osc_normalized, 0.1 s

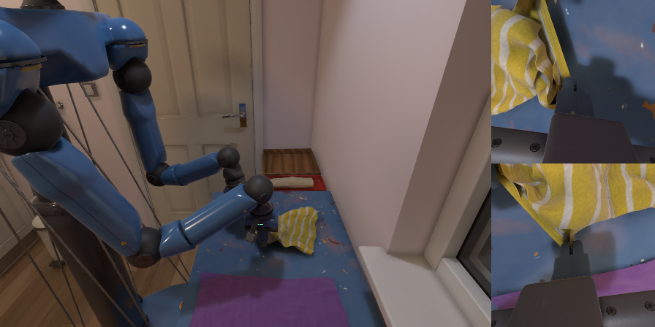R 489 -21 902, 4 19 -98, 99 -13 2, 2. L 430 87 902, 24 -18 -95, -96 9 -26, 2. Base. Camera 494 -612 1504, -7 87 -48, 100 6 -5

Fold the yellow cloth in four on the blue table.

[-0.001, 0.001, 0.020, 0.000, 0.000, 0.000, 0.94, 0.002, 0.001, 0.022, 0.000, 0.000, 0.000, 0.94, 0.000, 0.000, 0.000]
